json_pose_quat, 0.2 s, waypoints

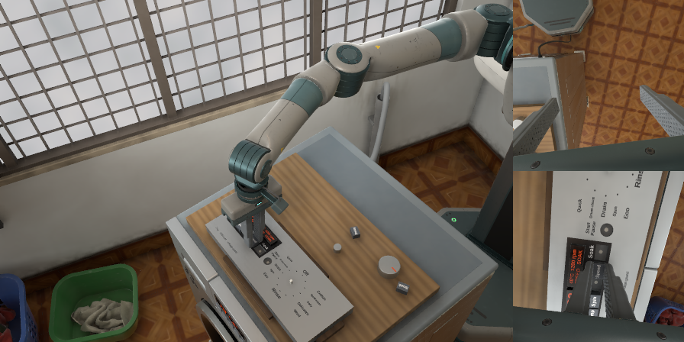R 838 -292 68, 8 0 -100, 99 -9 8, 17. L 509 262 268, 0 0 -100, 0 100 0, 128. Camera 1179 242 1049, -37 -53 -76, -76 64 -8
{"right": {"position": [0.838, -0.292, 0.068], "rotation": [0.027, 0.737, 0.674, 0.029], "gripper": 0.017}, "left": {"position": [0.509, 0.262, 0.268], "rotation": [0.001, 0.001, -1.000, 0.000], "gripper": 0.128}}

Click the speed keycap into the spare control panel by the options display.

{"right": {"position": [0.838, -0.291, 0.059], "rotation": [0.025, 0.737, 0.675, 0.027], "gripper": 0.000}}
